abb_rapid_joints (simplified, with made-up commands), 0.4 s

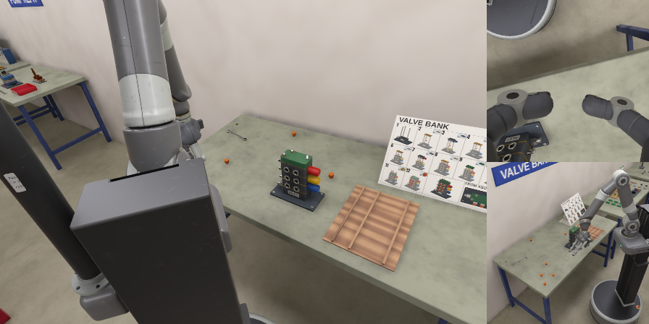R joints 18 17 11 133 -15 36 -33, 437 -51 262, 0 0 -100, 93 37 0, 28, tips 0 -27 158, 30 125 157, 0 24 160, -30 119 162. Torso joints 938. Base. Camera -454 -107 860, 80 -11 -59, -22 -97 -12
MoveAbsJ [17.7,16.7,10.7,133.1,-14.9,35.6,-33.0], v10, fine, tool0;
g_MoveTo 27.9;
Set_thumb [0.0,-26.7,157.7];
Set_index [30.3,124.8,156.9];
Set_middle [0.0,24.5,160.2];
Set_ring [-30.3,118.8,162.1];
Set_torso [937.6];
Set_base [0.0,0.0,0.0];

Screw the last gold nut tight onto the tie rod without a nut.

MoveAbsJ [17.6,16.5,10.7,133.3,-15.0,35.6,-32.9], v400, fine, tool0;
g_MoveTo 28.0;
Set_thumb [0.0,-27.1,157.8];
Set_index [30.3,124.5,157.1];
Set_middle [0.0,24.6,160.1];
Set_ring [-30.3,124.4,156.5];
Set_base [119.1,7.3,7.4];
